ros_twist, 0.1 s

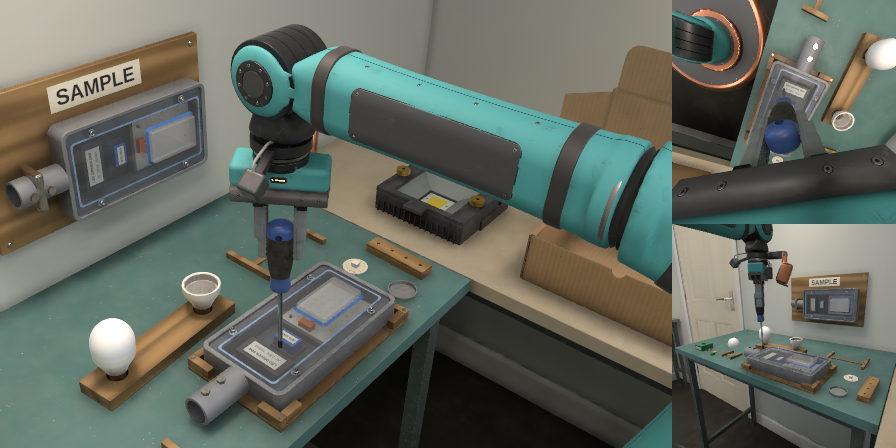R 387 148 236, 0 0 -100, 55 84 0, 31. Camera -264 468 751, 71 -43 -55, -49 -87 5

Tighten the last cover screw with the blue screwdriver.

twist: {linear: {x: 0.042, y: 0.020, z: 0.001}, angular: {x: -0.02, y: 0.01, z: 1.96}}
gripper: {position: 0.022}
